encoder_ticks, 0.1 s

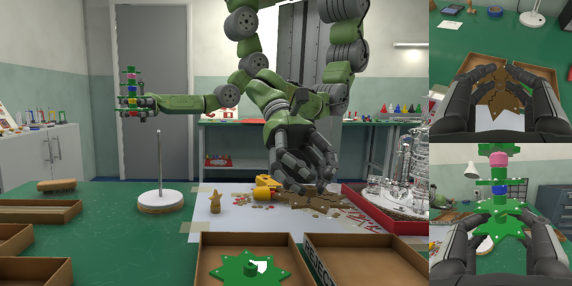R joints 26 -21 53 59 116 -89 27, 574 -173 232, 67 74 0, 74 -67 0, 18, tips 18 -17 146, 18 17 146, -18 17 146, -18 -16 146. L joints -3 -22 49 75 107 87 -52, 541 354 137, 44 69 -57, 85 -53 1, 14, tips 18 15 147, 18 -14 147, -18 -16 147, -18 16 147. Torso joints 722. Base. Camera 936 532 270, -69 -70 -18, -72 70 1
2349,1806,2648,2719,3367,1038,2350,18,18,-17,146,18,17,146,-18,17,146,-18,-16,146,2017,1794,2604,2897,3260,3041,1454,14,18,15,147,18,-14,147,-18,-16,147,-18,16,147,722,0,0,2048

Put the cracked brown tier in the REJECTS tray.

2349,1806,2648,2720,3367,1038,2350,3,19,-3,140,19,-3,137,-17,0,139,-17,3,138,2100,1829,2564,2860,3278,2987,1495,13,18,15,147,18,-15,146,-18,-1,141,-18,1,141,722,0,0,2048
